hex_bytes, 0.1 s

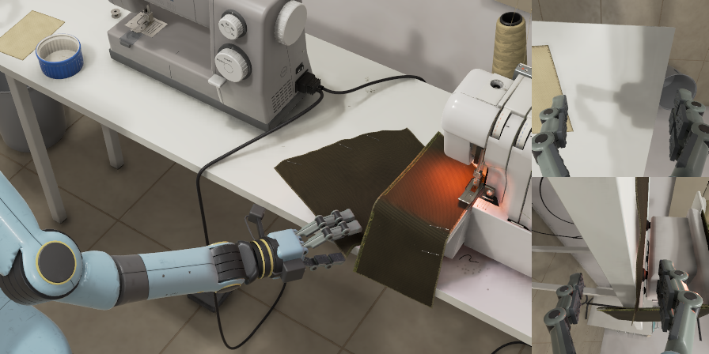R 105 1205 916, 90 21 38, 20 -98 7, 80. L -647 1147 1509, 0 100 0, -82 0 57, 104. Camera 1935, -2 75 66, 100 3 0

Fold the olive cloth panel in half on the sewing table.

7FF7EA8068008008003B5800800800800800800000
